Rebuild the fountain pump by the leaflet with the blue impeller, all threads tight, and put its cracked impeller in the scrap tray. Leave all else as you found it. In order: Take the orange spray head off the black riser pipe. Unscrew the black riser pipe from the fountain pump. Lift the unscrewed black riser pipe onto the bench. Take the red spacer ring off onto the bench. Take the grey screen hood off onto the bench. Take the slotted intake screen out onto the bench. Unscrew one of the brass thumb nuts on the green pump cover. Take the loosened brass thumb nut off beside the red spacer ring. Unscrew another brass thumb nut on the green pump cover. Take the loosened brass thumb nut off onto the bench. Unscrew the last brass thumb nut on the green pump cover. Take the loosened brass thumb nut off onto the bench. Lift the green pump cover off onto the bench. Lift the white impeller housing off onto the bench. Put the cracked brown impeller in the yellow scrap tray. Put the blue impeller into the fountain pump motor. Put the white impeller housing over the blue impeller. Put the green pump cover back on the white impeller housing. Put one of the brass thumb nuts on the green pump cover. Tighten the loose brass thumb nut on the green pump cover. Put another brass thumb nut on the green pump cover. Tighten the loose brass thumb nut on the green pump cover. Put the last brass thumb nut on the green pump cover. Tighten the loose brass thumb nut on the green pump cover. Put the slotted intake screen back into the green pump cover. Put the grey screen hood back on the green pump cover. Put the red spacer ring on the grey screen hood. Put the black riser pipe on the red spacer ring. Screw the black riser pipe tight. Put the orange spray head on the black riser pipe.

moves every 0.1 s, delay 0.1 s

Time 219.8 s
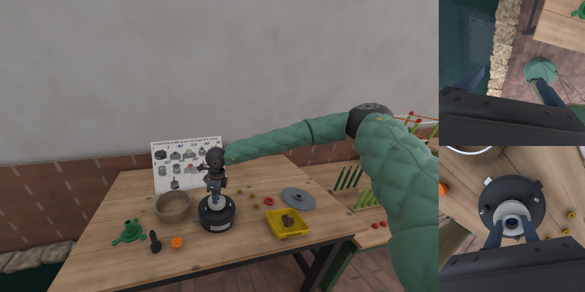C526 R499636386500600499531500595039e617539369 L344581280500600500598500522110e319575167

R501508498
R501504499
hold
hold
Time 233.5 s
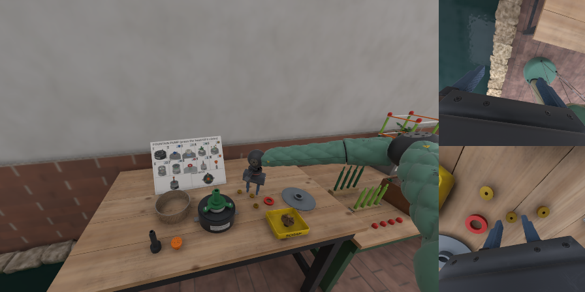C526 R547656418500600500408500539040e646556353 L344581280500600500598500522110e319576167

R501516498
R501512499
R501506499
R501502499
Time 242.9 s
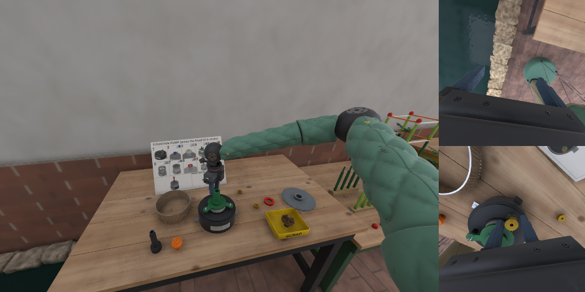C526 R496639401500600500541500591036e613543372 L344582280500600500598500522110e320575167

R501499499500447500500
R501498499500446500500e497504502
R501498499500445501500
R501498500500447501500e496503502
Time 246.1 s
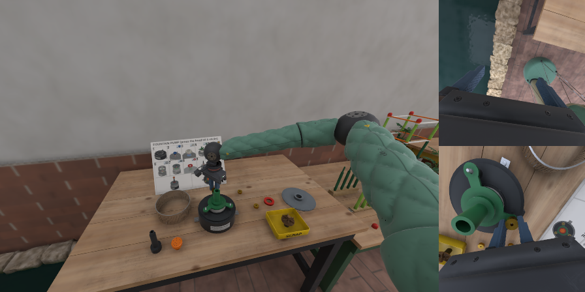C526 R496638401500600499431501573025e613546372 L344582280500600500598500522110e320575167

R501499499500554500500
R501499499500554500500e494498502
R501499499500553500500
R501499499500554500500
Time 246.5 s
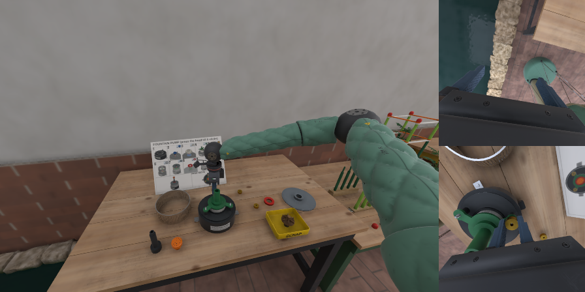C526 R496638401500600499508501600025e613544372 L344581280500600500598500522110e320575167

R501499499500553500500e494497502
R501499499500553500500
R501499499500555500500
R501499499500555500500e494497502
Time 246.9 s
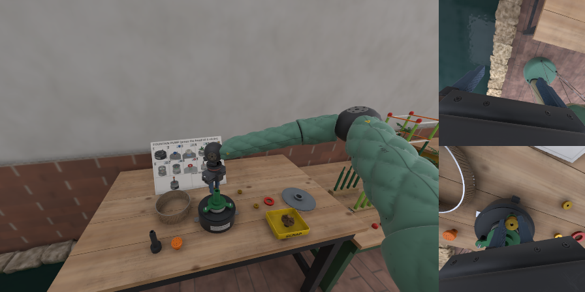C526 R496638401500600500578500562025e612542371 L344582280500600500598500522110e320575167

R501499499500554500500
R501499499500555500500
R501499499500554500500e493496502
R501499499500553500500
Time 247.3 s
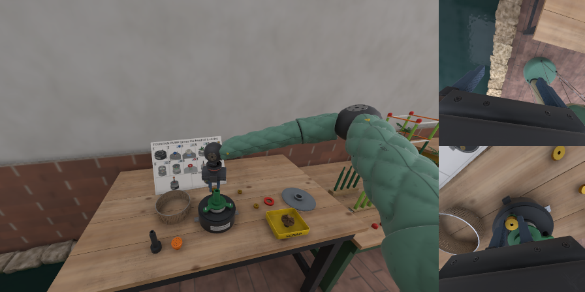C526 R496638401500600500600500494025e612541371 L344582280500600500598500522110e320575167

R501499499500554500500
R501499499500555500500e494497502
R501499499500543500500
R501499499500520500500
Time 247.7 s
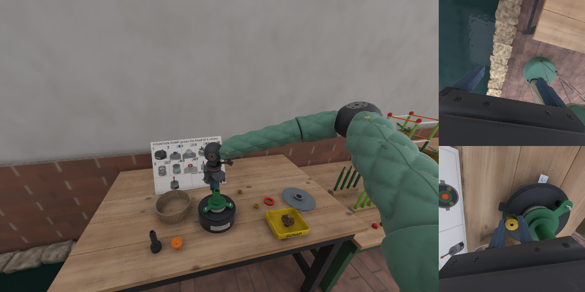C526 R496638401500600501555500417025e611538371 L344581280500600500598500522110e320575167

hold
hold
R501499499500500500511
hold
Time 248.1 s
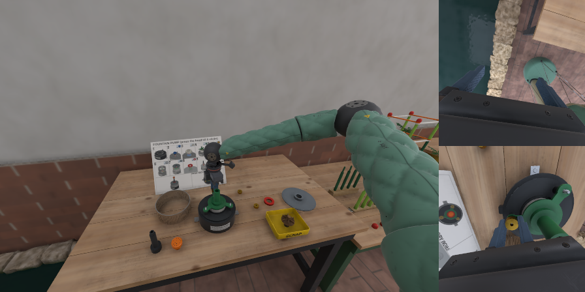C526 R496638401500600501540500408025e610538371 L344581280500600500598500522110e320575167

hold
hold
R502499500500496500500
R502499500500477500500
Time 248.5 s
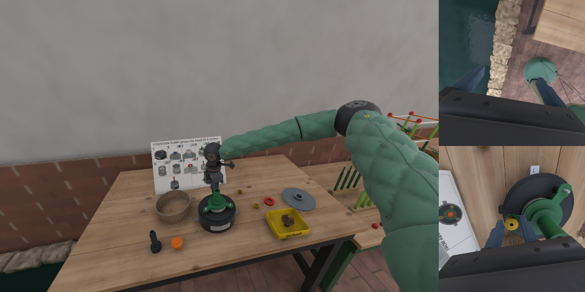C526 R496638401500600500540500408036e610538371 L344581280500600500598500522110e320575167

R501499499500457500500e498505502
R501499499500448500500
R501498499500445500500e498506502
R501499499500446500500
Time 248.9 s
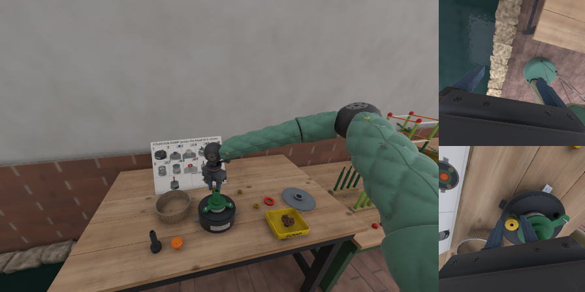C526 R496638401500600500587500451036e611539371 L344581280500600500598500522110e320575167

R501499499500445500500e498505502
R501499499500446500500
R501498500500446500500
R501499500500446500500e499507502
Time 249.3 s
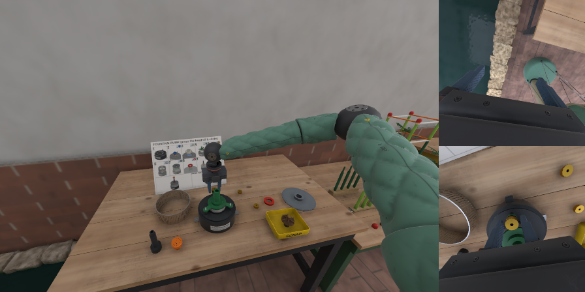C526 R496638401500600500595500532036e612541372 L344581280500600500598500522110e320575167

R501499499500447501500
R501499499500445501500e497505502
R501499499500446500500
R501498499500447500500
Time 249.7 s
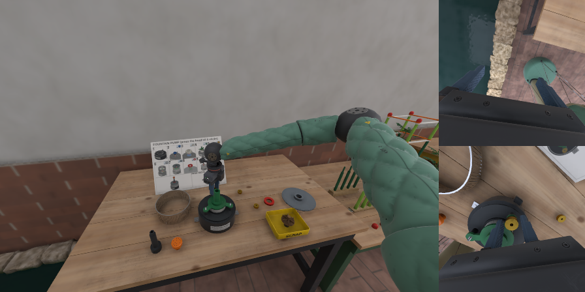C526 R496638401500600500541500591036e613543371 L344582280500600500598500522110e320576167

R501499499500445500500e497505502
R501499500500447500500
R501498499500445500500
R502499499500446500500e497504502
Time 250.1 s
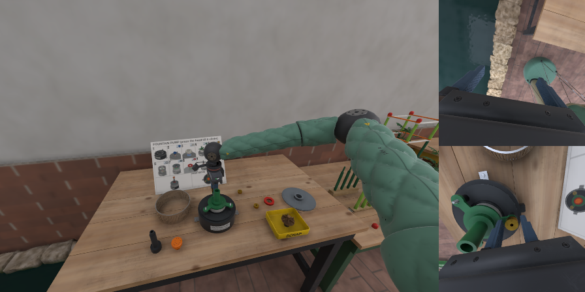C526 R496638401500600500461500592036e613545372 L344581280500600500598500522110e320575167

R501499499500446500500
R501498499500447500500
R501499499500445500500e497505502
R502499500500446500500
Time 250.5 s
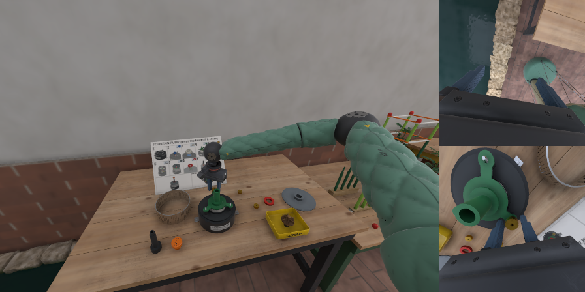C526 R496638401500600500406500533036e613546372 L344581280500600500598500522110e320575167

R501499500500446500500e497503502
R501499499500445500500
R501498499500446500500
R501499499500446500500e496503502
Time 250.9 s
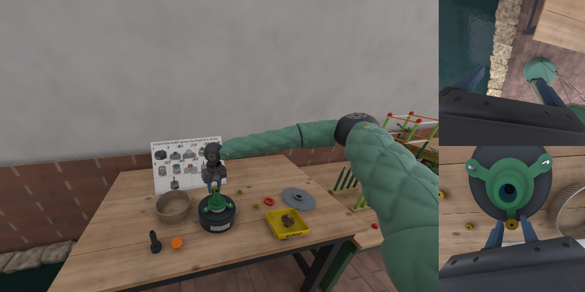C526 R496638401500600500412500452036e614547372 L344582280500600500598500522110e320575167

R501499500500450500500
R501498500500469500500
R501498499500490500500
R501499499
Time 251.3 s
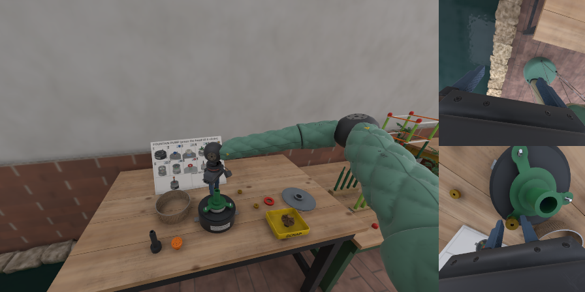C526 R496638401500600500453500412036e614548372 L344581280500600500598500522110e320575167

R501499499500500500464
hold
hold
hold
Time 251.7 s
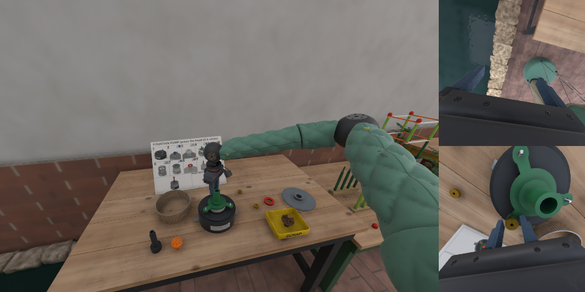C526 R496638401501600500453500412026e614548372 L344581280500600500598500522110e320575167

hold
hold
R501499499500504500500
R501499499500523500500
R501499499500543500500e495499502
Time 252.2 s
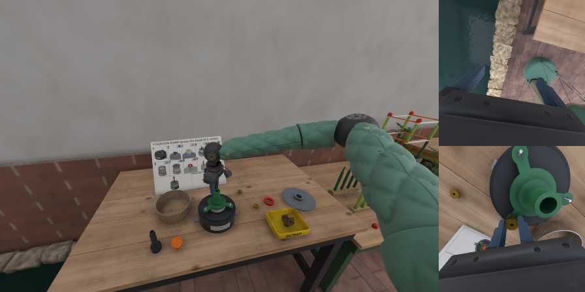C526 R496638401501600500451500413025e614548372 L344581280500600500598500522110e320575167

R501499499500553500500
R501499499500554500500e495499502
R501499499500555500500
R501499499500554500500e495499502
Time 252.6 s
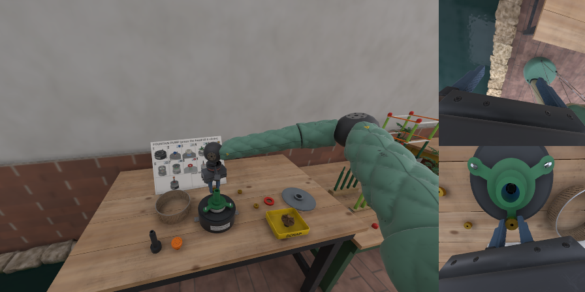C526 R496638401500600499405500468025e613547372 L344581280500600500598500522110e320575167

R501499499500554500500
R501499499500554500500e495499502
R501499499500554500500
R501499499500554500500e495498502
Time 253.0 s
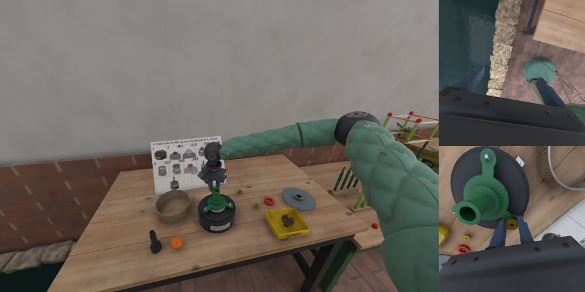C526 R496638401500600499413500549025e613546372 L344581280500600500598500522110e320575167

R501499499500554500500
R501499499500553500500
R501499499500554500500e494498502
R501499499500554500500
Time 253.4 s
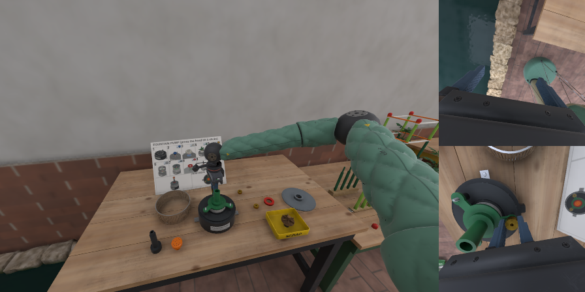C526 R496639401500600500467500594025e613546372 L344582280500600500598500522110e320576167

R501499499500555500500
R501499499500554500500e494498502
R501499499500554500500
R501499499500554500500e494497502
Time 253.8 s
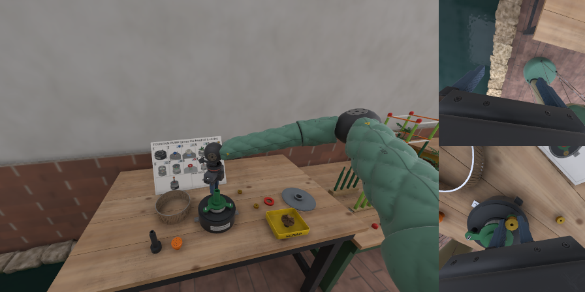C526 R496638401499600500556500583025e613543371 L344582280500600500598500522110e320575167

R501499499500554500500
R501499499500553500500e494496502
R501499499500553500500
R501499499500554500500
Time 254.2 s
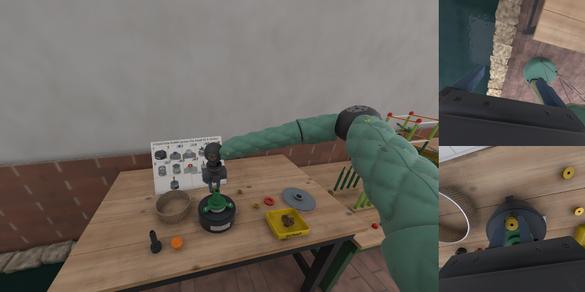C526 R496638401500600500599500515025e612541371 L344581280500600500598500522110e320575167

R501499499500554500500e494498502
R501499499500554500500
R501499499500553500500e494497502
R501499499500550500500
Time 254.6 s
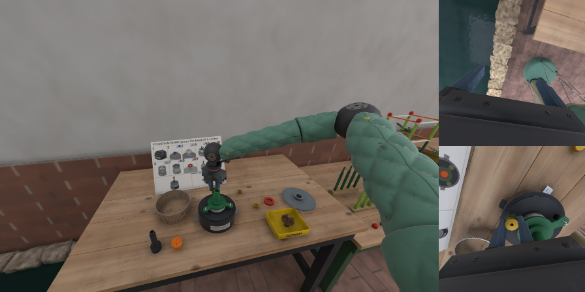C526 R496638401500600501578500437025e611539371 L344581280500600500598500522110e320575167

R501499499500530500500
R501499499500512500500
hold
hold
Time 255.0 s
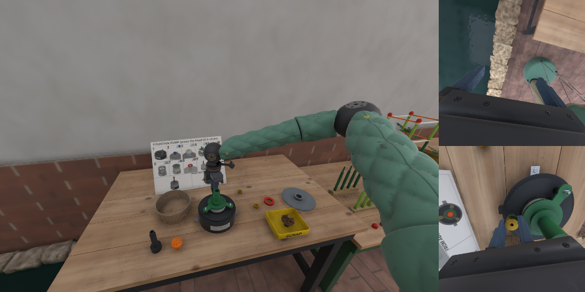C526 R496638401500600500539500408025e610538372 L344581280500600500598500522110e320575167

R501499499500499500511
hold
hold
hold
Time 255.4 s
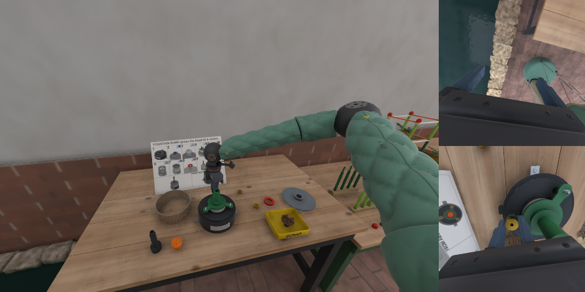C526 R496638401500600500540500408026e610538371 L344581280500600500598500522110e320575167

R501499500500497501500
R502499500500477501500e496503502
R502498499500456500500
R501498499500448500500
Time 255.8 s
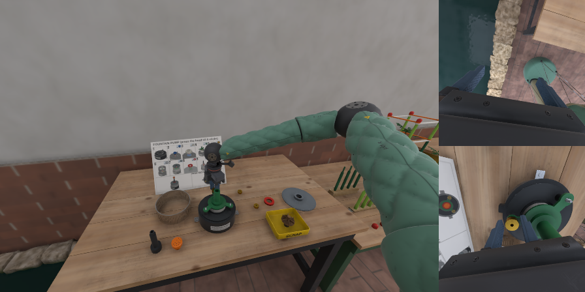C526 R496639401500600500560500420036e611539371 L344582280500600500598500522110e320576167

R501499499500446500500e498506502
R501499499500445500500
R500498499500446500500
R501499499500445500500e498505502
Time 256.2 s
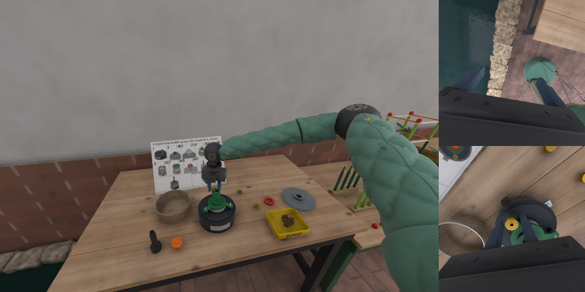C526 R496638401500600500600500490036e611540371 L344581280500600500598500522110e320575167

R501499500500446501500
R501499500500446501500
R502499499501445500500e497505502
R501499499501446500500
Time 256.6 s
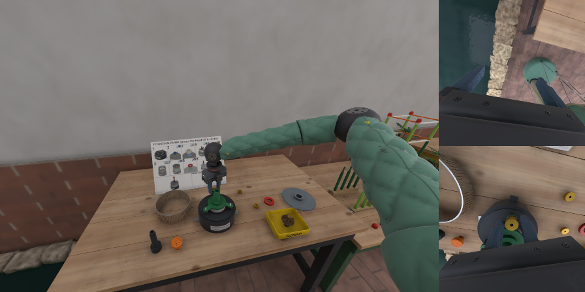C526 R496639401500600500574500567036e612543372 L344581280500600500598500522110e320575167

R500498499500447500500
R501499499500446500500e498505502
R502499499500446500500
R502498499500446500500e496504502
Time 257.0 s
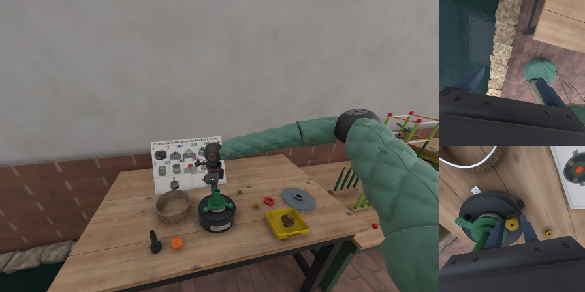C526 R496639401500600500512500599036e613544372 L344581280500600500598500522110e320575167

R501499500500446500500
R501498500500446500500e497504502
R501499499500445500500
R501499499500446500500
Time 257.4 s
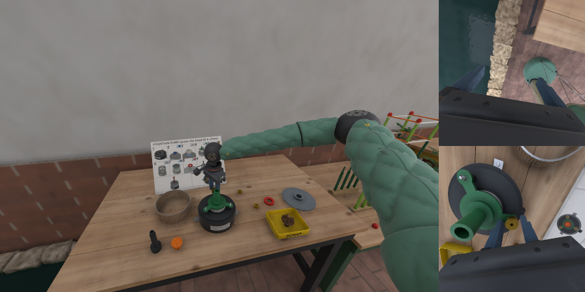C526 R496638401500600500427500568036e613545372 L344581280500600500598500522110e320576167

R501499499499446500500e497504502
R502499499500446500500
R501499499500446500500
R501499499500446500500e497504502
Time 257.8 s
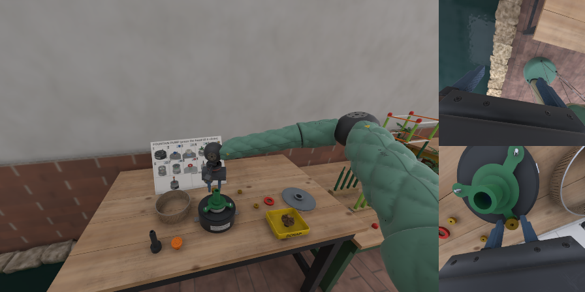C526 R496638401500600500400500492036e614547372 L344581280500600500598500522110e320575167

R501498500500446500500
R501498500500446500500e497503502
R501499500500450500500
R501499499500470500500
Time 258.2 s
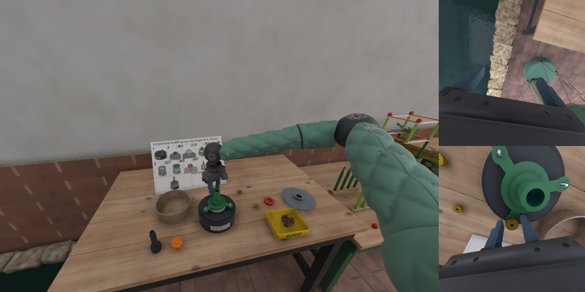C526 R496639401500600500438500421036e614548372 L344582280500600500598500522110e320576167

R501499499500490500500
hold
R501499499500500500464
hold
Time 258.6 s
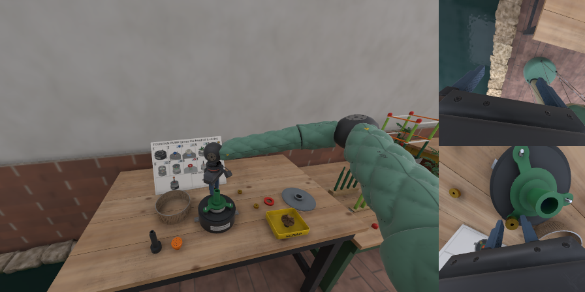C526 R496639401500600500453500412036e614549372 L344582280500600500598500522110e320575167

hold
hold
R501499499501504500500
R501499499501523500500e495498502
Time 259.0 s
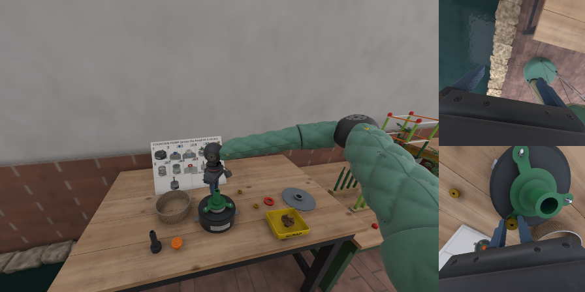C526 R496639401501600500453500412024e614549372 L344582280500600500598500522110e320575167

R501499499500544500500
R501499499500553500500e495499502
R501499499500553500500
R501499499500554500500e495499502
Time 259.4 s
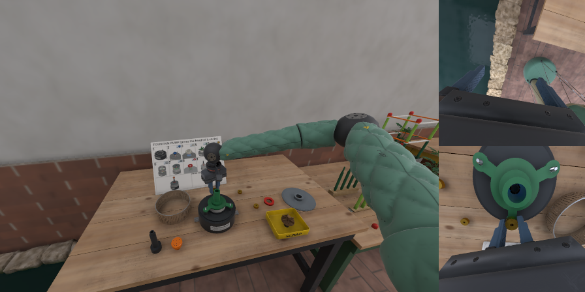C526 R496639401501600500409500459024e613548372 L344582280500600500598500522110e320575167

R501499499500554500500
R501499499500554500500
R501499499500553500500e495499502
R501499499500554500500
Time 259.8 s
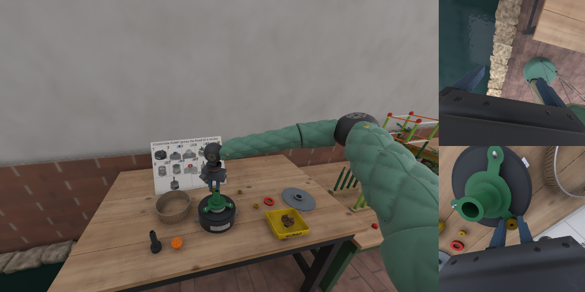C526 R496639401500600499408500538024e613547372 L344582280500600500598500522110e320575167

R501499499500555500500e494498502
R501499499500555500500
R501499499500554500500
R501499499500555500500e495498502
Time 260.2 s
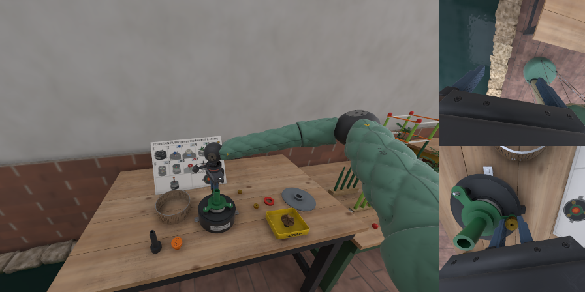C526 R496639401500600500466500594024e613545372 L344582280500600500598500522110e320575167

R501499499500554500500
R501499499500554500500e494497502
R501499499500554500500
R501499499500555500500
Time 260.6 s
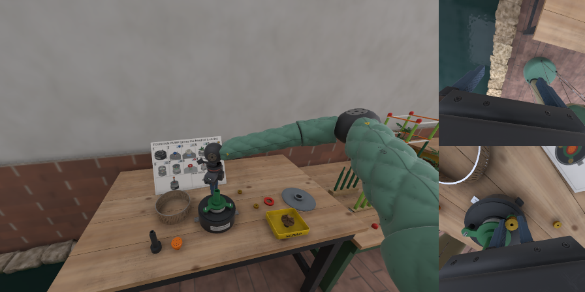C526 R496639401500600500547500588024e613544372 L344582280500600500598500522110e320575167

R501499499500554500500e494497502
R501499499500555500500
R501499499500554500500
R501499499500553500500e494497502
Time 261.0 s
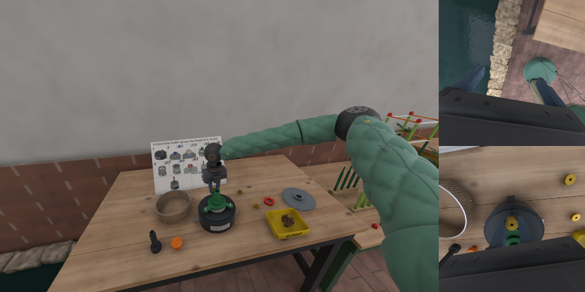C526 R496639401500600500594500534024e612542372 L344582280500600500598500522110e320575167

R501499499500554500500
R501499499500553500500e494497502
R501499499500554500500
R501499499500555500500e493497502
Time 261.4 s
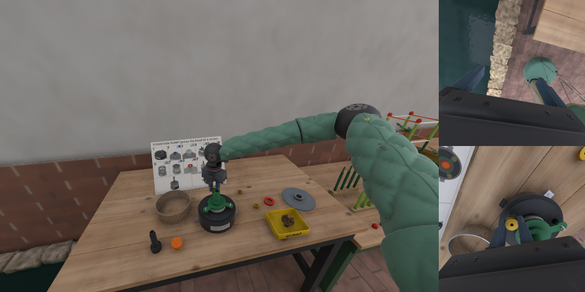C526 R496639401500600500584500446024e611540372 L344582280500600500598500522110e320575167

R501499499500550500500
R501499499500532500500
hold
hold
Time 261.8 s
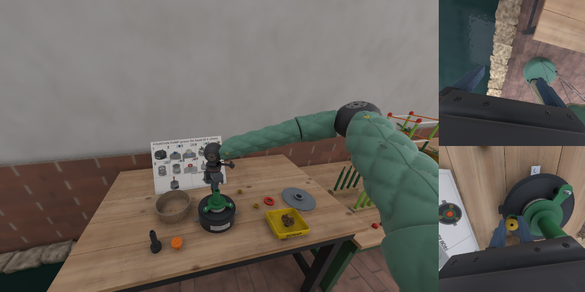C526 R496639401500600500540500408024e610538371 L344581280500600500598500522110e320575167

R501499499500500500500
R501499499500500500512
hold
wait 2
R502498500500496500500
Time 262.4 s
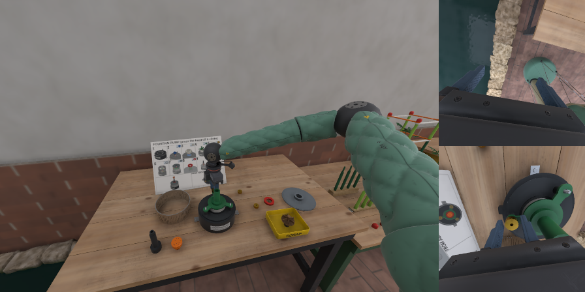C526 R496639401500600500540500408036e610538372 L344581280500600500598500522110e320575167

R502498500500477500500e497502502
R501499499500457500500
R501499499500449500500
R501499499500446501500e498507502
